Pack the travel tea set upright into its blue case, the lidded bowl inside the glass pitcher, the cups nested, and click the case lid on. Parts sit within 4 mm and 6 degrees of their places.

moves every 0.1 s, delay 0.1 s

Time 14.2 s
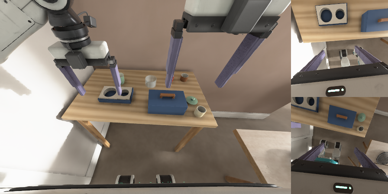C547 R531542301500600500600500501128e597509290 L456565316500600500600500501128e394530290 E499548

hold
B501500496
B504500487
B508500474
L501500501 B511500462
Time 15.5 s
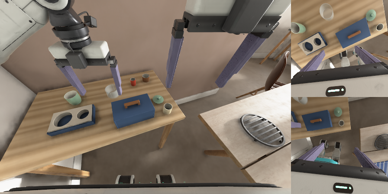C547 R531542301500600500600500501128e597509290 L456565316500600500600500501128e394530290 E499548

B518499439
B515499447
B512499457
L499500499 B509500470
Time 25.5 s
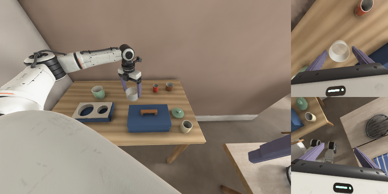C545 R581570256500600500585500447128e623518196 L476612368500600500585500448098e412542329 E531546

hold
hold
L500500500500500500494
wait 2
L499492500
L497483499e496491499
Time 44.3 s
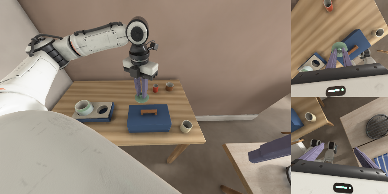C545 R581570256500600500585500447128e623518196 L488584335501600500585499447021e414532330 E531546

L448503500e453501475
L448503500
L448502500
L448502500
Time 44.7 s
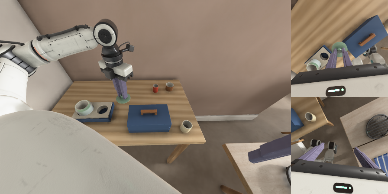C545 R581570256500600500585500447128e623518196 L467585335501600500585499448021e397533321 E531546

L448502501
L448502501
L448502500
L447502500
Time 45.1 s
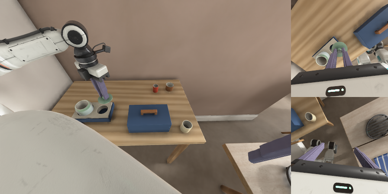C545 R581570256500600500585500447128e623518196 L441586335501600500585499447021e377533298 E531546

L447502500e480500459
L449503500e484502461
L453508501e488501465
L459514500e492500471
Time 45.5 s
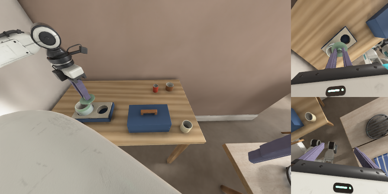C545 R581570256500600500585500447128e623518196 L421587335501600500585499447021e370533283 E531546

L474518500
L489518500
L497512500
hold
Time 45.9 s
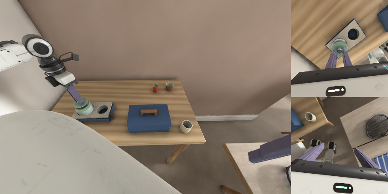C545 R581570256500600500585500447128e623518196 L411595335500600499585500448021e368532274 E531546

hold
hold
L501501500
L501503499
L501505499
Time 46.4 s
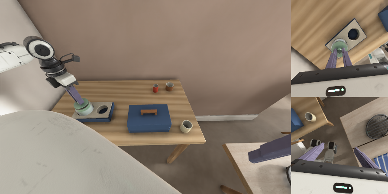C545 R581570256500600500585500447128e623518196 L412596335500600500585500448021e368532274 E531546

L500505500
L500504500
L500504500
hold
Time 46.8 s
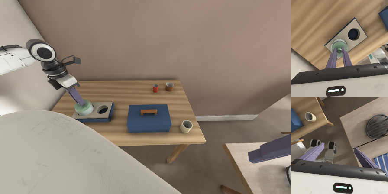C545 R581570256500600500585500447128e623518196 L412598335500600500585500447021e368532274 E531546

hold
hold
L500500500500500500514
L500500500500500500512
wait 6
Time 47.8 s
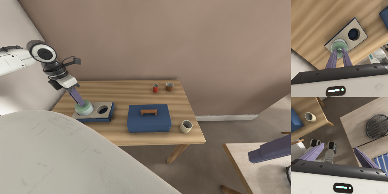C545 R581570256500600500585500447128e623518196 L412598335500600500585500448029e368532274 E531546

hold
hold
L501491501
L505482502501500500540
L520480508501501500540
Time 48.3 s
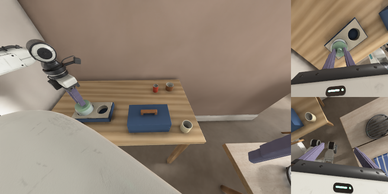C545 R581570256500600500585500447128e623518196 L412597335500600500585500448033e368532274 E531546

L536484515501502499540
L544491519502502498540
L548497520503502498535
L549500521503502498500
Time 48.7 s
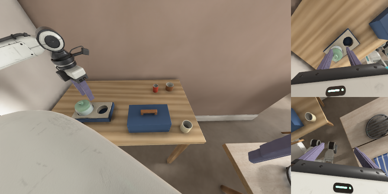C545 R581570256500600500585500447128e623518196 L428589341502600503584500445077e374532291 E531546

L549502521503502498500
L549503520503502498500
L549503520503502498500
L549504521502502498500
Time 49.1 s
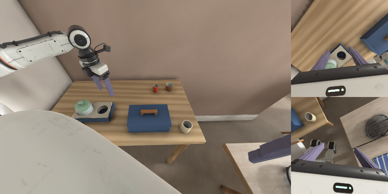C545 R581570256500600500585500447128e623518196 L450590351504600506582500443080e385534310 E531546

L548505521503502498500e532501533
L548506520503502497500e533499529
L548506520503502497500
L549506521503503498500
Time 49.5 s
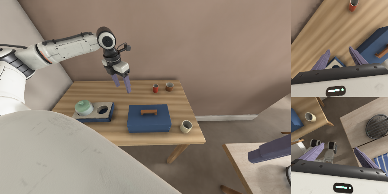C545 R581571256500600500585500447128e623518196 L469593359507599509581500441080e397535320 E531546

L548506521503503498500
L548507520503502497500
L548507520503502497500
L548507521504502498500e540501513
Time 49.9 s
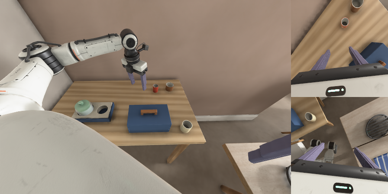C545 R581570256500600500585500447128e623518196 L491596367510599512578500438080e415537330 E531546

L548507521504502498500e543500511
L548507522503502497500e543501508
L548509521503502497500e545505505
L548509521503502498500e546505501
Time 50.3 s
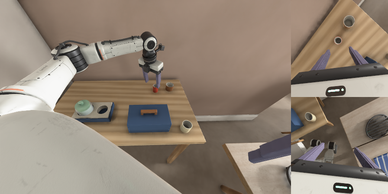C545 R581570256500600500585500447128e623518196 L515599378514598515576499435080e440538336 E531546

L547510521503502498500
L546511521504502498500
L542512519504502497500
L531512514
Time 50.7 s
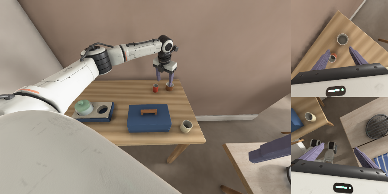C545 R581570256500600500585500447128e623518196 L533603385516597518574500433080e458539335 E531546

L519511510502501499500
L509507506
L502502503
hold
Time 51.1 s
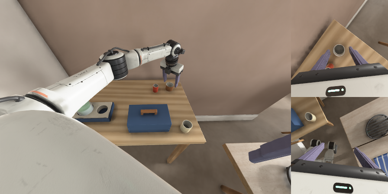C545 R581570256500600500585500448128e623518196 L543608389518596520573500432080e471541331 E531546

hold
L499505501
L499510501
L499512501
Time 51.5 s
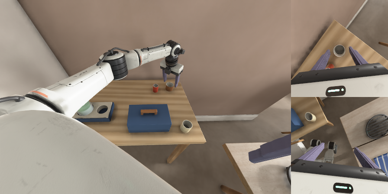C545 R581570256500600500585500447128e623518196 L543609390518596520573500432080e470542331 E531546

L500510500
L500506500
hold
hold
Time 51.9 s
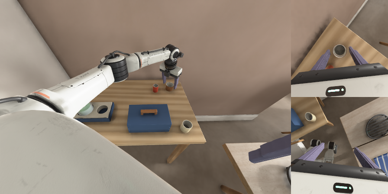C545 R581570256500600500585500447128e623518196 L543613390518596520573500432080e471544331 E531546

L501500500500500500472
hold
hold
hold
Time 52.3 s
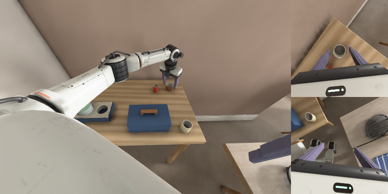C545 R581570256500600500585500447128e623518196 L543613390518596520573500432074e471544331 E531546

hold
L499500500500500500494
hold
hold
